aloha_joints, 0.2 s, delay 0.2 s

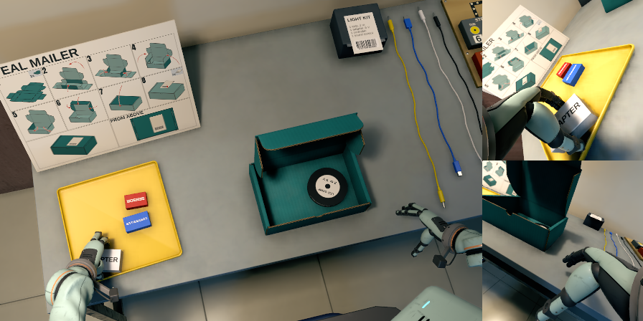R joints -2 70 -34 132 33 -44 87, 323 -228 841, 0 43 -90, 100 0 -1, 81, tips 13 -11 103, 18 89 104, 3 90 105. L joints 1 69 -12 93 86 -46 1, 424 472 828, 0 0 -100, -97 25 0, 66, tips 12 0 104, 18 -78 106, 4 -78 105. Torso joints 284. Base. Camera 106 216 2143, 34 -8 -94, -23 -97 0
[0.013, 1.204, -0.212, 1.627, 1.500, -0.795, 0.023, 0.82, 0.012, 0.000, 0.104, 0.018, -0.078, 0.106, 0.004, -0.078, 0.105, -0.037, 1.223, -0.597, 2.312, 0.567, -0.774, 1.526, 1.00, 0.013, -0.011, 0.103, 0.018, 0.089, 0.104, 0.003, 0.090, 0.105, 0.284, 0.000, 0.000, 0.000]

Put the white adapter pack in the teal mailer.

[0.013, 1.204, -0.212, 1.626, 1.500, -0.795, 0.022, 0.70, 0.012, -0.005, 0.104, 0.018, -0.074, 0.106, 0.004, -0.073, 0.105, -0.037, 1.223, -0.597, 2.312, 0.567, -0.774, 1.526, 1.00, 0.013, -0.011, 0.103, 0.018, 0.090, 0.105, 0.003, 0.090, 0.105, 0.284, 0.000, 0.000, 0.000]
